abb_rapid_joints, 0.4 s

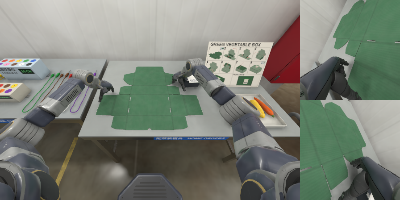R joints 19 71 -66 37 60 -59 -20, 713 -205 32, -4 -21 -98, 86 50 -14, 96, tips 15 -12 123, 21 106 124, 4 106 125, -13 107 122, -28 104 102. L joints 47 67 -78 69 62 -62 -15, 618 289 31, -3 22 -98, -86 50 14, 72, tips 15 12 123, 15 -105 124, 6 -44 75, -10 -40 66, -21 -38 60. Torso joints 513. Base. Head 0 50. Camera 112 1 590, 64 0 -77, 0 -100 0
T_ROB_R: MoveAbsJ [19.2,71.5,-65.5,36.8,60.2,-58.5,-20.3], vmax, fine, tool0;
T_ROB_R: g_MoveTo 96.0;
T_ROB_R: Set_thumb [14.9,-12.1,123.0];
T_ROB_R: Set_index [21.1,105.7,124.2];
T_ROB_R: Set_middle [4.0,106.3,125.3];
T_ROB_R: Set_ring [-12.5,106.7,121.6];
T_ROB_R: Set_little [-28.2,104.4,102.2];
T_ROB_L: MoveAbsJ [47.1,67.2,-77.9,68.5,61.8,-61.6,-14.8], vmax, fine, tool0;
T_ROB_L: g_MoveTo 71.8;
T_ROB_L: Set_thumb [15.1,12.3,123.0];
T_ROB_L: Set_index [15.0,-105.5,123.6];
T_ROB_L: Set_middle [6.2,-43.5,74.5];
T_ROB_L: Set_ring [-10.1,-40.3,65.9];
T_ROB_L: Set_little [-21.3,-38.5,60.2];
Set_torso [513.2];
Set_base [0.0,0.0,0.0];
Set_head [0.0,49.9];

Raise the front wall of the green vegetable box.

T_ROB_R: MoveAbsJ [24.0,68.5,-68.9,45.6,58.4,-58.6,-15.6], vmax, fine, tool0;
T_ROB_R: Set_thumb [14.9,-12.0,123.1];
T_ROB_R: Set_ring [-12.6,106.7,121.6];
T_ROB_L: MoveAbsJ [51.0,64.3,-79.7,73.9,59.0,-61.4,-13.1], vmax, fine, tool0;
T_ROB_L: g_MoveTo 71.7;
T_ROB_L: Set_thumb [15.0,12.0,123.1];
T_ROB_L: Set_index [15.4,-105.7,124.2];
T_ROB_L: Set_middle [6.3,-43.1,74.8];
T_ROB_L: Set_ring [-9.5,-40.3,66.3];
T_ROB_L: Set_little [-20.9,-38.7,60.6];
Set_base [-0.1,-0.1,0.0];
Set_head [0.0,49.8];
